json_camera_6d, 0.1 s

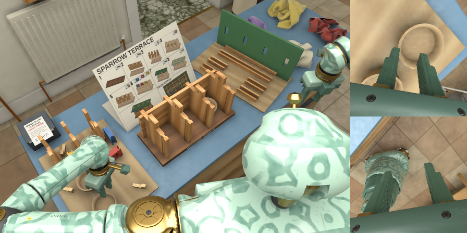R 457 -62 929, 0 55 84, 99 -11 7, 44. L -237 251 931, -1 74 68, -36 63 -69, 26. Base. Camera 1005, 0 -55 -83
{"right": {"position": [0.457, -0.062, 0.929], "rotation": [-0.134, -0.830, 0.542, 0.991, -0.113, 0.072], "gripper": 0.044}, "left": {"position": [-0.237, 0.251, 0.931], "rotation": [0.934, 0.249, -0.255, -0.356, 0.629, -0.692], "gripper": 0.026}, "base": [0.000, 0.000, 0.000]}

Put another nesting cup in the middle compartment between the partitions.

{"right": {"position": [0.458, -0.062, 0.929], "rotation": [-0.133, -0.830, 0.541, 0.991, -0.112, 0.071], "gripper": 0.044}, "left": {"position": [-0.237, 0.253, 0.935], "rotation": [0.935, 0.249, -0.253, -0.355, 0.630, -0.691], "gripper": 0.026}, "base": [0.000, 0.000, 0.000]}
